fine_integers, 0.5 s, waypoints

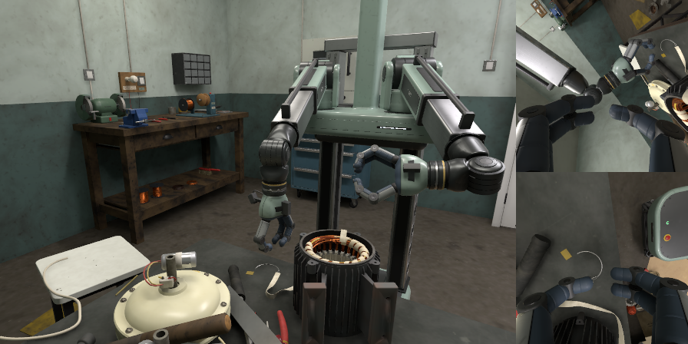R 655 -18 52, 0 0 -100, -99 14 0, 22, tips 0 -20 130, 12 19 131, -12 19 131. L 599 153 255, 17 -98 -9, 62 18 -77, 18, tips 0 18 129, 12 -17 130, -12 -17 130. Camera 1307 350 455, -81 -52 -26, -53 85 -1
65508,-1842,5173,20621,-23688,-8,2161,0,-2008,12969,1152,1863,13072,-1151,1863,13072,59904,15331,25516,5079,19114,-16350,1762,0,1786,12940,1152,-1685,13045,-1151,-1686,13046

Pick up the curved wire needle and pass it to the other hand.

65386,-1762,-307,20619,-23687,-9,2168,0,-2008,12930,1152,1805,13055,-1152,1805,13056,59907,15329,25515,5077,19115,-16352,1806,0,1791,12937,1152,-1713,13060,-1152,-1713,13060
